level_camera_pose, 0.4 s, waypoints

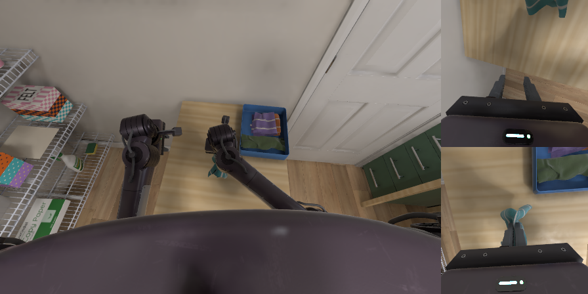R 5 646 330, 2 98 22, 99 0 -10, 3. L -209 578 339, 4 94 34, -1 34 -94, 40. Base. Camera 1589, 0 87 49, 100 0 0
R501662332502598522599500490003 L448644335504594534499534406040 B500500500

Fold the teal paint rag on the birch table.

R500668331502598522599500490002
